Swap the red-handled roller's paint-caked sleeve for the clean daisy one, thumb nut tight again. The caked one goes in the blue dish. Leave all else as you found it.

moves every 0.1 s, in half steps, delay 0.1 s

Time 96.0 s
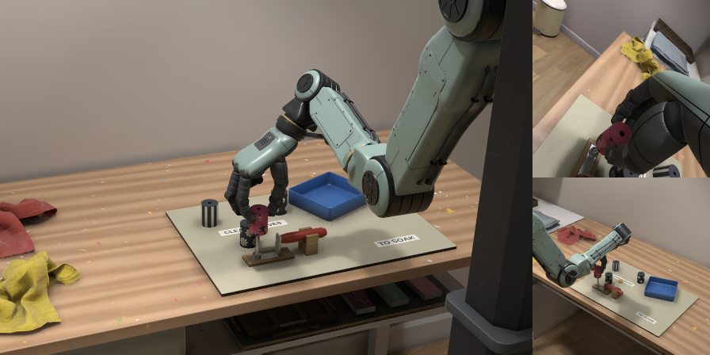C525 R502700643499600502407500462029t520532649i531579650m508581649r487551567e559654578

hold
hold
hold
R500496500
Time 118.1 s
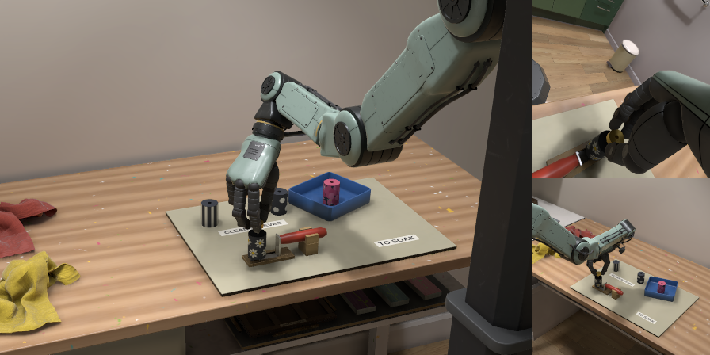C525 R501708644500600500450500413017t521534649i531571650m508569649r487551567e547640596

R500506500
hold
R500502500
hold
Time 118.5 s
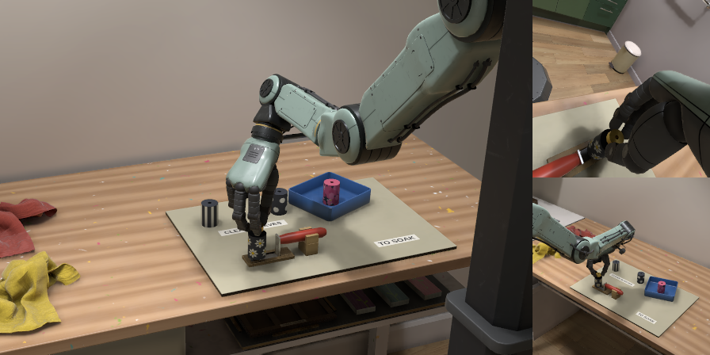C525 R501709644500600500451500413017t521534649i531571650m507569649r487551567e547639596

hold
R500500500500510500500
R500500500500524500500t500509498i499496499m500498499
R500500500500546500500t500508498
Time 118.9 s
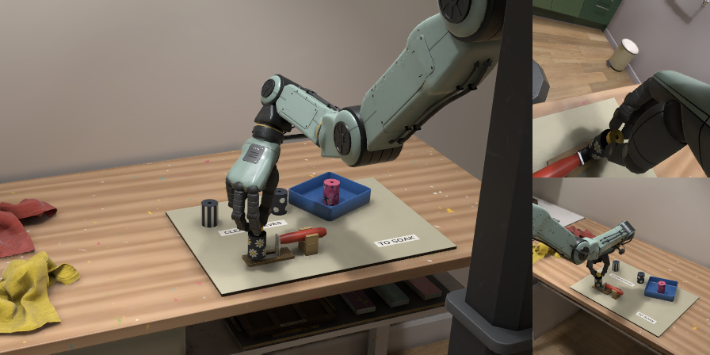C525 R501708644500600500443500418017t520534649i531571650m507570649r487551567e549641595

R498502501501566502500
R501502502501574502500
R501500502500576500500t501509498m500497499
R500502503500578500500i499495499m500496499
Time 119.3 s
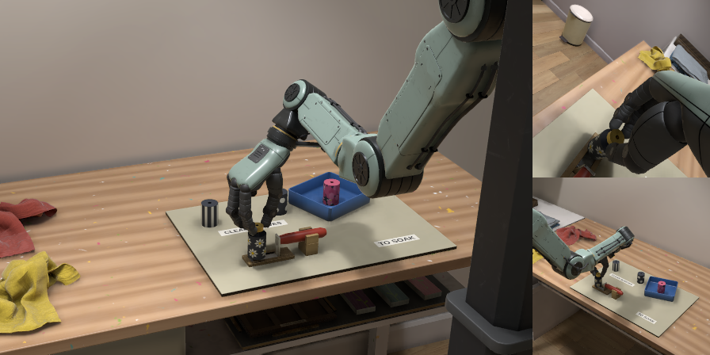C525 R501708644500600500409500458017t520534648i531571650m508570650r487551567e557652582

R500502503501576502500t501510498
R501500502501576502500
R501502502500576500500i499495498m500496498
R500502500502572499500
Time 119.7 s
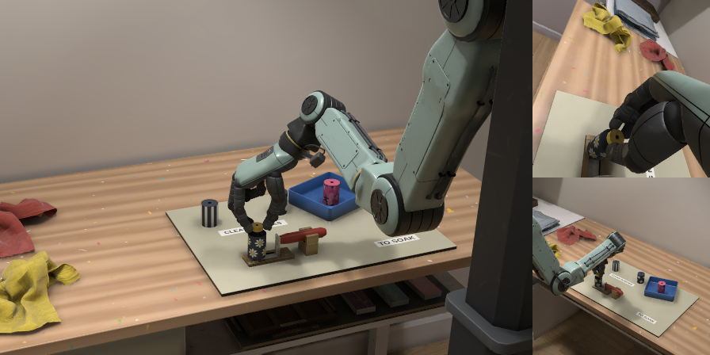C525 R501708645500600499402500522017t520534649i531571650m508570650r487551567e563660566

R500502500502570499500
R501502502503568500500
R501502502503564500500
R502502499502562499500
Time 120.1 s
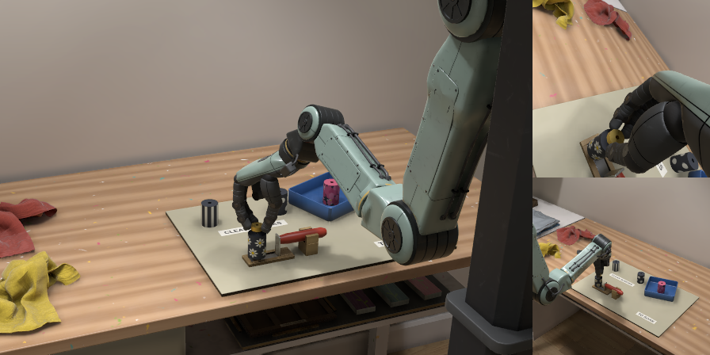C525 R501709645500600500425500567017t520534649i531571650m508570650r487551567e566664554

R501502502500560500500
R501502502500560500500
R500500500500558500500
R502500499502558499500
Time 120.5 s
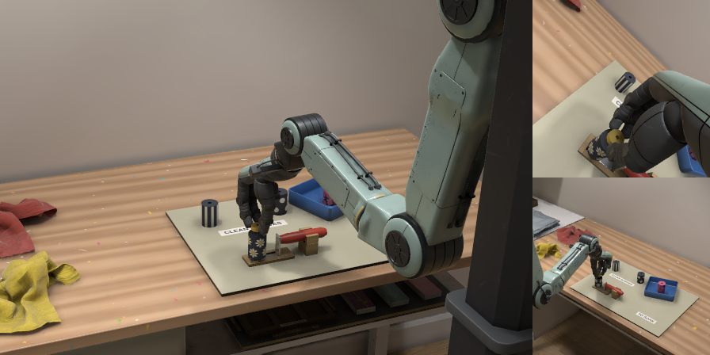C525 R502708645499600500457500590017t519534649i531571650m508570650r487551567e566665549

R502502499502560499500
R502502499500562500500
R500500500499564498500
R500500500499566498500
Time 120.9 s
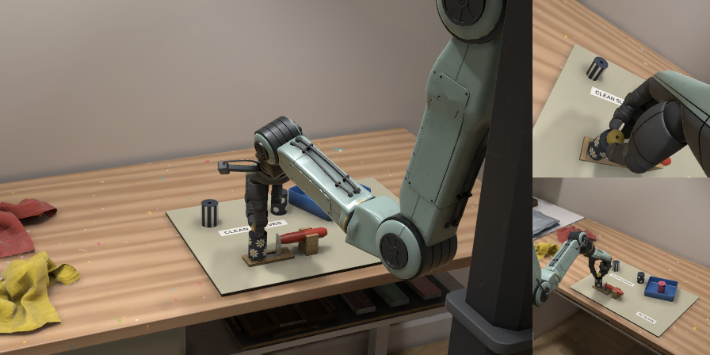C525 R502708645499600500503500600017t519534649i531571650m508570650r487551567e561664550

R500502500499570498500
R502502499499572498500
R502500499499574498500
R502500499499576498500
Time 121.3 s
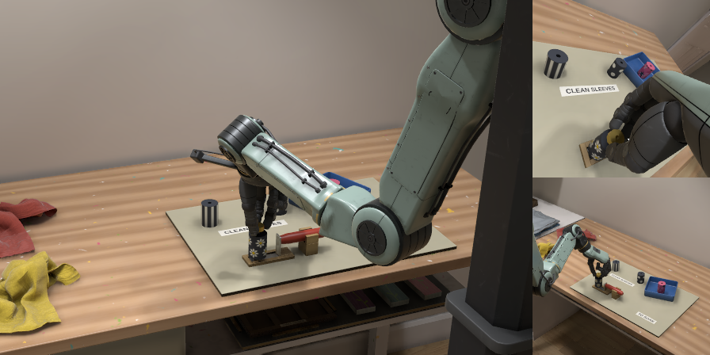C525 R502709645499600501554500584017t519534649i531571650m508570650r487551567e551661557

R499502498497576500500
R499502498497576500500
R500500497497576500500
R500500497497566500500
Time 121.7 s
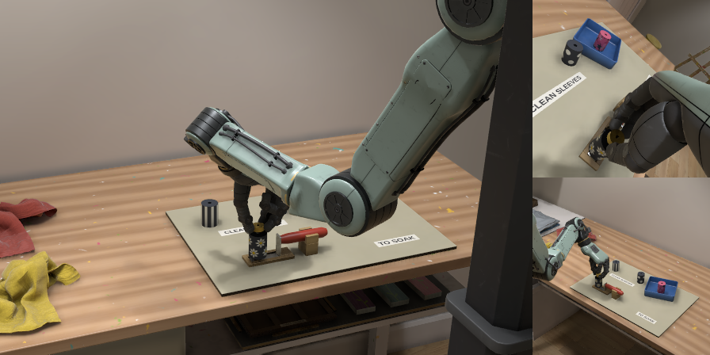C525 R502709645499600501594500535017t519534649i531571650m508570650r487551567e539653568

R499500498497548500500
R499500498497528500500
hold
R500500500t502507498i499497499m500498499
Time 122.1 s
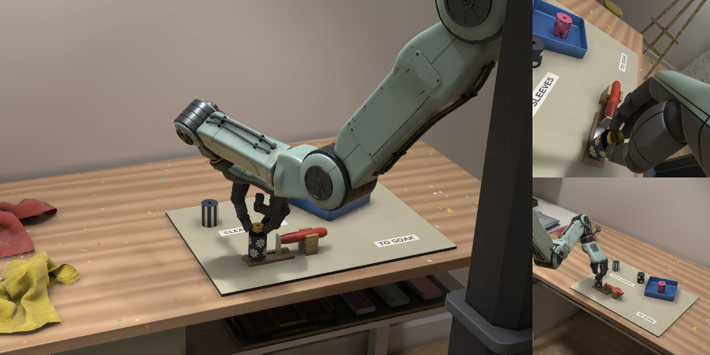C525 R502709644500600501598500517017t519534649i531571650m508570650r487551567e534648574

Rr500500501
hold
Rt501504500i500498500m500499500
Rt499500500i500499500m500499500r500500499
R498500501i500500499m500501500
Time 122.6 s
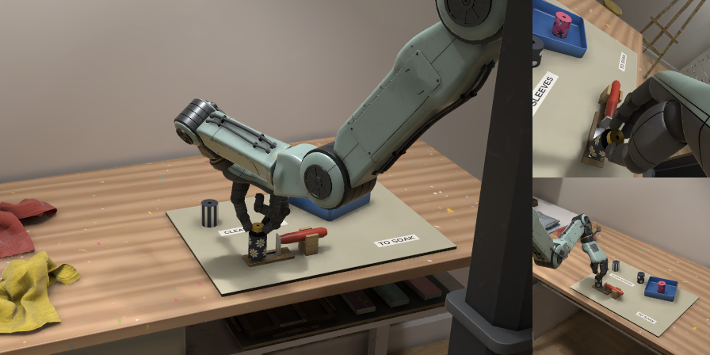C525 R502709644500600500598500518018t520533649i531572650m508571650r487551568e534648574

R498502501500498500500t500499500i500501500
R497502500500486500500t500499500m500501500
R497500500500468500500i500501500m500502500
R500500500500450500500t500496500i500504500m500505500
